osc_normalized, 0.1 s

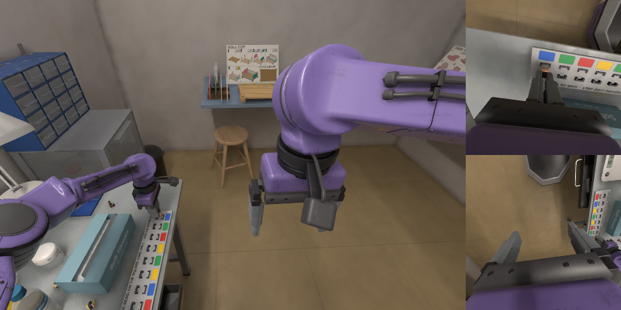R 342 -107 376, 0 0 -100, 0 100 0, 94. L 650 233 41, 0 -1 -100, -100 4 0, 9. Base. Camera 137 -6 668, 80 -6 -60, -7 -100 0

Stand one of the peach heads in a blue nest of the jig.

[0.000, 0.000, 0.000, 0.000, 0.000, 0.000, -1.00, 0.002, -0.001, -0.010, 0.000, 0.000, 0.000, 0.85, 0.000, 0.000, 0.000]
